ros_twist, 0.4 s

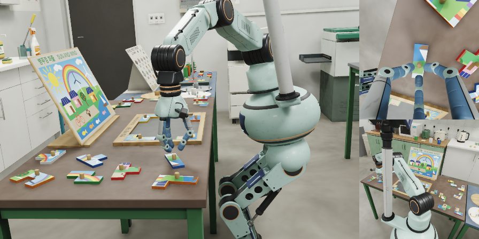R 272 596 50, 1 1 -100, 100 -6 1, 23, tips 0 -20 147, 17 10 146, -17 10 147. Base. Camera 142 1630 402, 10 -96 -26, -99 -9 -6

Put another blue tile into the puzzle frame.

twist: {linear: {x: -0.001, y: 0.002, z: -0.008}, angular: {x: 0.00, y: 0.01, z: -0.01}}
gripper: {position: 0.024}
thumb: {thumb_x: 0.000, thumb_y: 0.000, thumb_z: 0.000}
index: {index_x: 0.000, index_y: 0.000, index_z: 0.000}
middle: {middle_x: 0.000, middle_y: 0.000, middle_z: 0.000}
cmd_vel: {linear: {x: 0.000, y: 0.000}, angular: {z: 0.000}}
